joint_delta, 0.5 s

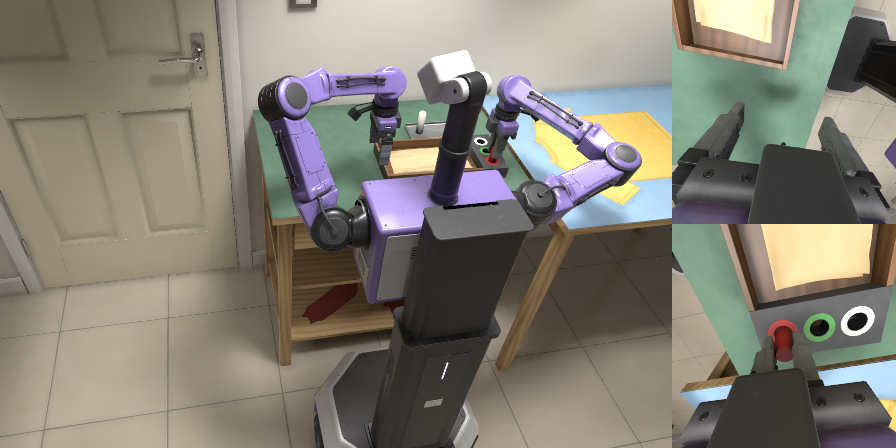R joints 111 77 83 115 -36 -125 -7, 433 -341 77, 0 0 -100, 100 -2 0, 23. L joints 146 20 58 107 -14 -89 -1, 400 38 141, 0 0 -100, -100 3 0, 94. Torso joints 577. Base. Camera -820 470 1087, 70 -19 -69, -20 -98 6

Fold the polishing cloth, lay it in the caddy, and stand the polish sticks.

R522488501485534470519511 B500500500
